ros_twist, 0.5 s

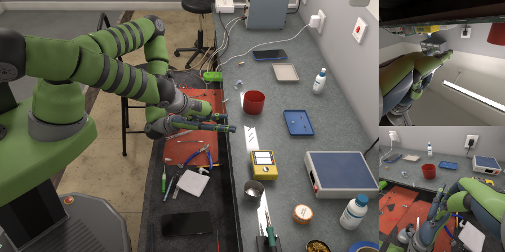R 335 515 160, -37 29 -88, 69 72 -6, 8, tips 16 23 147, 15 59 144, 6 34 84. L 347 563 232, 19 46 86, -98 4 20, 55, tips 78 -103 100, 37 -166 108, 6 -179 113. Camera 909 -84 895, -52 52 -68, 71 71 0

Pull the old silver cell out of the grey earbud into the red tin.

right_twist: {linear: {x: -0.002, y: -0.002, z: 0.000}, angular: {x: 0.10, y: -0.14, z: -0.15}}
right_gripper: {position: 0.008}
right_thumb: {thumb_x: 0.001, thumb_y: -0.007, thumb_z: 0.000}
right_index: {index_x: -0.002, index_y: 0.001, index_z: 0.004}
right_middle: {middle_x: 0.000, middle_y: 0.000, middle_z: 0.002}
left_twist: {linear: {x: 0.000, y: 0.000, z: 0.000}, angular: {x: 0.00, y: 0.00, z: 0.00}}
left_gripper: {position: 0.055}
left_thumb: {thumb_x: 0.000, thumb_y: 0.000, thumb_z: 0.000}
left_index: {index_x: 0.000, index_y: 0.000, index_z: 0.000}
left_middle: {middle_x: 0.000, middle_y: 0.000, middle_z: 0.000}
